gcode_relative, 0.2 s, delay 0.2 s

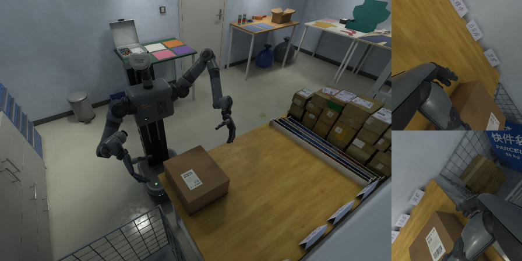R 552 -209 266, 37 89 -27, 66 -45 -60, 96, tips 17 -13 122, 29 106 123, 6 107 125, -18 107 121. L 540 274 263, 41 -87 -27, -63 -49 60, 96, tips 16 12 122, 29 -106 123, 6 -107 124, -18 -107 121. Base. Camera 1210 -308 1103, -64 37 -68, 50 87 0

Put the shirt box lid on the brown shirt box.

M2
